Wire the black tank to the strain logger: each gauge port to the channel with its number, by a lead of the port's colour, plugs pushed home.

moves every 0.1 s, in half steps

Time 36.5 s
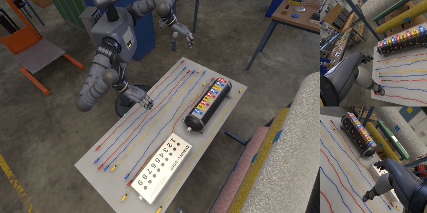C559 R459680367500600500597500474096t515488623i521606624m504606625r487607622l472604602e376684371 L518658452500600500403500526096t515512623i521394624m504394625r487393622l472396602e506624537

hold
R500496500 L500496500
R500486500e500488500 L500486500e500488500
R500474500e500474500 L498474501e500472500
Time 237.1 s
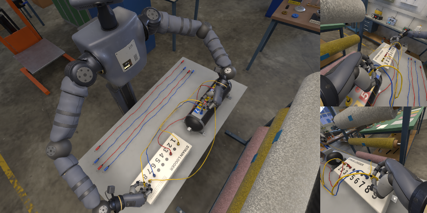C559 R464715271528563572593500464000t515536606i519556608m507545563r490543556l478542551e380660299 L541691365423563489485499599001t517465606i519444608m507455563r490457556l478458551e552648468

R498522501t501505498i500493496 L498522501500500500500t501491496i501509494
Ri501493496 Lt501494498i502507496
R499500498
hold
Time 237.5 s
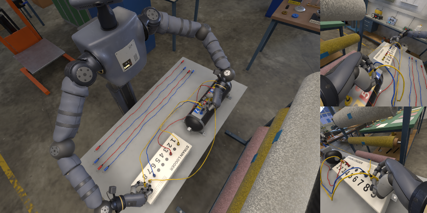C559 R464719271528563572593500464001t515535606i519556608m507545563r490543556l478542551e381661300 L541695365423563488485499599001t518465606i519444608m507455563r490457556l478458551e551650468

hold
hold
hold
R501508509497500499500 L508502504499500496500
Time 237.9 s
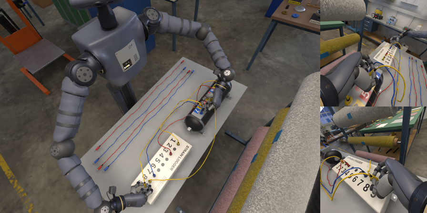C559 R464719271528563572593500464001t514535606i519556608m507545563r490543556l478542551e381661300 L541695365423563489485500599001t518465606i520444608m507455563r490457556l478458551e551650468

R504516517494500502500 L513506508500500493500
R503512512 L509504506501500494500
R501502504 L503500501501500497500
L500500500
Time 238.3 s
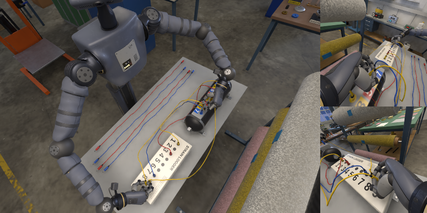C559 R464721273527565571593500464001t514535606i519556608m507545563r490543556l478542551e380662301 L543696366426566489485500599001t518465606i520444608m507455563r490457556l478458551e551649468

hold
hold
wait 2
R502500499 L499500498
R501506497 L499506498
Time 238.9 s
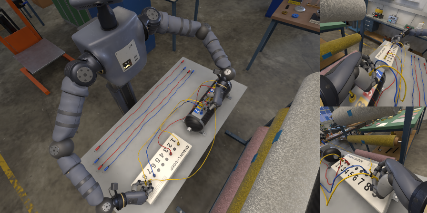C559 R464721273527565571593500464001t514535606i519556608m507545563r490543556l478542551e380662301 L543696366426566489485500599001t518465606i520444608m507455563r490457556l478458551e551649468

R499510498 L500510500
R499510498 L503510501
R499508498497502499500 L503508501
hold
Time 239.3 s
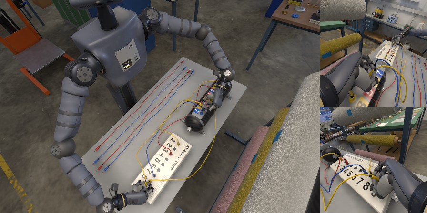C559 R464723273528566570593499463000t515535605i519556608m507545563r490543556l478542551e381663301 L543698366425566489485500599001t518465606i520444608m507455563r490457556l478458551e551650468

Rt501507497i501492495 Lt500493496i500507496
Rt501508496i501491494 Lt500491496i500509496
Rt502510495i502489493 Lt500493496i500507496
Rt502511495i503488492 Lt501491496i502509495
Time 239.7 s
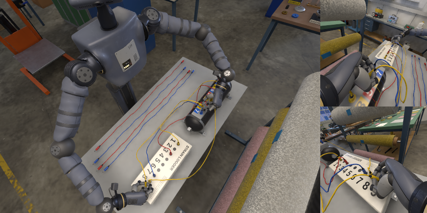C559 R464723272528566569593499463000t514535605i519556608m507545563r490543556l478542551e380663301 L543698365426566489485500599001t518465606i518443608m507455563r490457556l478458551e551651468

Rt502512494i503487491 Lt501490495i502510494
Ri503486491 Lt501489495i502512493
Rt502508497i502490494 Lt501487494i502513492
Rt502504499i502494496l500500499 Lt501486493i501514491
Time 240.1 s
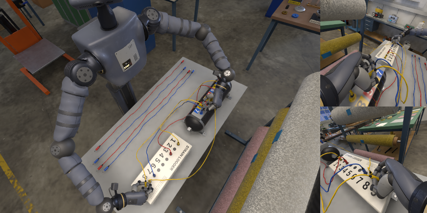C559 R464723272528566570593499463000t514536605i519556608m507545563r490543556l478542551e380663301 L543698366426566489485500599000t518465606i523445608m507455563r490457556l478458551e551651468

L501500497498500501500t501485492i499512492
hold
Rt501505498i500494496 Li502513491
R503500501
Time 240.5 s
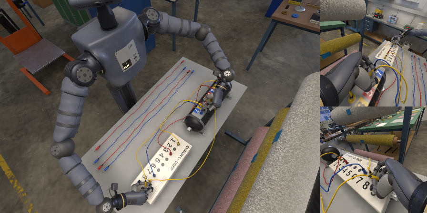C559 R464723272528566570593499463000t515535606i520556608m507545563r490544556l478542550e380663301 L543698365425565488485500599000t518465606i518444609m507455563r490457556l478458551e551651468

hold
hold
hold
hold
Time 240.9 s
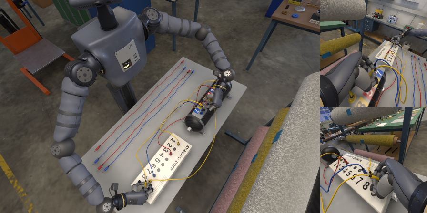C559 R464723272528566570593499463001t515535605i519556608m507545563r490544556l478542550e380663301 L543698365425565488485501599000t518465606i518444609m507455563r490457556l478458551e551651468

hold
hold
hold
R499500496502500499500t502506498i502492496l500500501 Lt502484491i504516488
R498498494503500498500t502509496i502490494 Lt502479487i505519484
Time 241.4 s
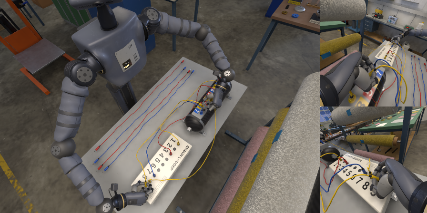C559 R464723272528565570593499463000t515535605i519556608m507545563r490544556l478542551e381663301 L543698365425565488485501599000t518465606i518444609m507455563r490457556l478458551e551651468

R499498491506500498500t502510495i502489493 Li505520484
R499498491506500498500t501509496i501490494
R499498491506500498500 L506500501499500503500
R498498489506500498500 L510500500498500508500
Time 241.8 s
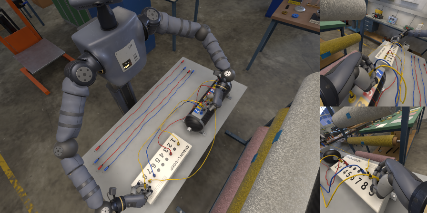C559 R463722270530562573593499463000t514536605i518556608m507545563r489544556l478542551e383664301 L543698365424564488485501599000t517465606i519444609m507455563r490457556l478458551e551651468

R499498491504500499500 L513500501500500510500
R500500490504500499500 L516500501498500508500
R498502489506500498500 L517502503498500508500
R499500491506498498500 L515504504498498508500
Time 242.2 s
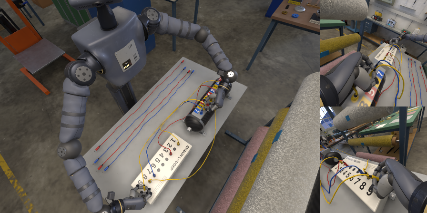C559 R462722268530558576593500463000t514536605i518556608m507545563r489544556l478542551e387665300 L545697366420558487485501599001t518465607i519444609m507455563r490457556l478458551e550653466

R499500496
L507504503501500502500t503477485i505521484
L506504501
R502502499 L504506499
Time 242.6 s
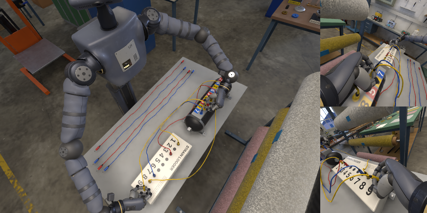C559 R462722268530558576593500464000t514536605i519556608m507545563r489544556l478542551e389665300 L546697366419557487485500599001t518465606i519444609m507455563r490457556l478458551e550653465

R502504499 L504506502
R498506501 L505508507
L503508505
R503504501t502510496i503488493 L504510502
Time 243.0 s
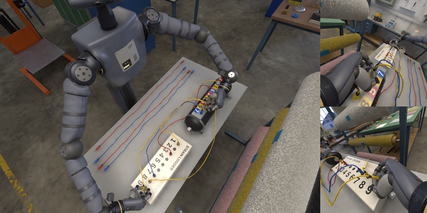C559 R462723268530558576593500464000t514536605i519556608m507545563r489544556l478542551e389665300 L546698366419557487484501599000t518465606i519444609m507455563r490457556l478458551e550654465

R503504501t502512494i503487491
Rt502510496i503489493l501500500 L503508505
R500504500t502512494i503487491
Rt502514493i503485490
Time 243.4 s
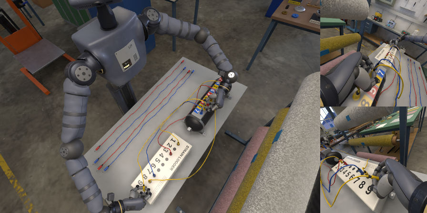C559 R462723268530558576593500464000t514536605i519556608m507545563r489544556l478542551e389665300 L546699366419557487485501599000t518465606i519444609m507455563r490457556l478458551e550654465

Rt503516491i504483488
Rt504518490i504482487
Rt504520488i504481485
hold
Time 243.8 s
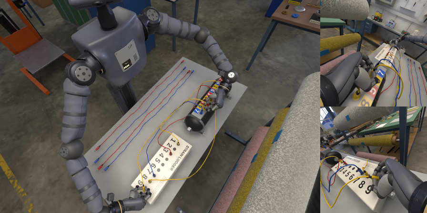C559 R462723267530558576593500464000t512536605i519555607m507545563r489544556l478542551e389665300 L546699366419557487485501599000t518465606i519444609m507455563r490457556l478458551e550654465

hold
hold
hold
Rt507518490i504482487
Rt506516491i503484488
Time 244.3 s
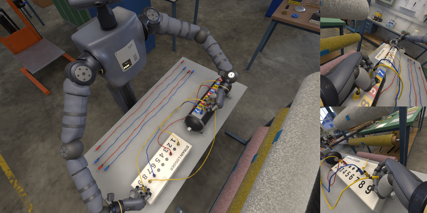C559 R462723268530558576593500464000t511537605i519555607m507545563r489544556l478542551e389665300 L546699366419557487485501599000t518465606i519444609m507455563r490457556l478458551e550654465

Rt506515492i503485489e502516511
Rt506514493i503486490e504526517 Le504494499
Rt506513494i502486491e507522517
Rt506511495i502488492e510520515
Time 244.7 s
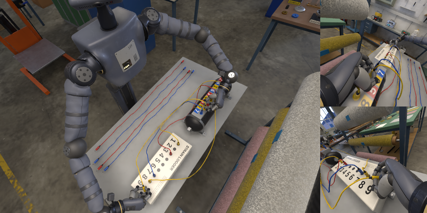C559 R462723268530558576593500464000t511536605i519555607m507545563r489544556l478542551e390669302 L546699366419557487485501599000t518465606i519444609m507455563r490457556l478458551e550653465

Rt506509496i502490493e512520514
Rt505505498i501494496m500500499e513520515
R501498502t505504499i501494497e510518515
R501486502t504506498i501492496e501512512
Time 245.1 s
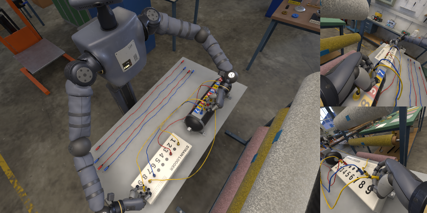C559 R462723268530558576593500464000t514535606i520556608m507545562r489544556l478542551e393674306 L546699366419557487485501599000t518465606i519444609m507455563r490457556l478458551e550653465

R498468501t503505498i500494497e486504507
R492450503i501494496m500500501e466496504
R483442504498502501500
R468448510487506506500
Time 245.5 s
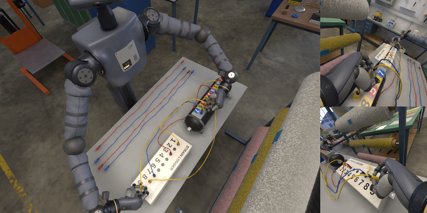C559 R459713268530560574593500462001t514535606i519556608m507545563r489544556l478542551e386673307 L546699366419557487485501599000t518465606i519444609m507455563r490457556l478458551e551653465

R456458513479508512500
R452474516474508515500t501506497i501493496
R454492517471510515500t502508496i502492495
R455504516471510515500t502509495i502490494
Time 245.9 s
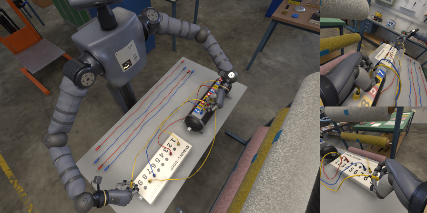C559 R448709271527577558590502455000t514535605i520556608m507545563r489544556l478542551e365668312 L546699366419557487485501599000t518465606i519444609m507455563r490457556l478458551e551653465

R457510515472510516500t502511495i502489493
R457518515472508516500t503512494
R459522514471508518500t503513494i501487492
R461526514471510518500i503487491
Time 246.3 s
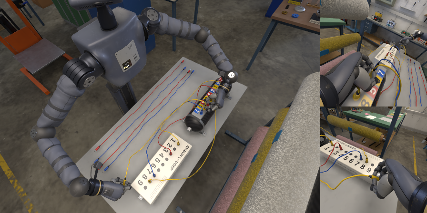C559 R438714273520591538586503449000t514536605i520556608m507545563r489544556l478542551e352662319 L546699366419557487485501599000t518465606i519444609m507455563r490457556l478458551e550653465

R461530514471510515500t503511495i502488493
R463536513471510515500t503510495i501490493e463488538
R465542512471510518500t502505498i501493496e470494538
R469546511471510518500i501494496
